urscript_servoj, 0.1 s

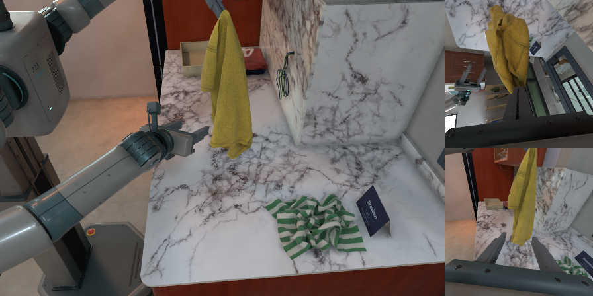R joints 89 73 -92 125 118 -26 -34, 556 -180 392, 37 83 -41, 92 -40 1, 70. L joints 113 44 -83 106 102 -52 5, 653 61 615, 46 -68 -57, 86 50 10, 3. Torso joints 885. Base. Camera 612 -909 959, 3 75 -66, 100 -4 -1
servoj([1.5548, 1.2775, -1.6086, 2.1891, 2.0580, -0.4501, -0.5902]) # right
rq_move(115) # right
servoj([1.9763, 0.7742, -1.4520, 1.8458, 1.7888, -0.9123, 0.0886]) # left
rq_move(250) # left
set_torso([0.885])
set_base([0.000, 0.000, 0.0000])

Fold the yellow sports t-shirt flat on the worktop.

servoj([1.6425, 1.2468, -1.6460, 2.2407, 1.8891, -0.3987, -0.3393]) # right
servoj([2.0240, 0.7705, -1.5312, 1.9594, 1.5500, -0.8959, 0.4277]) # left
rq_move(255) # left
set_base([0.000, 0.000, 0.0002])
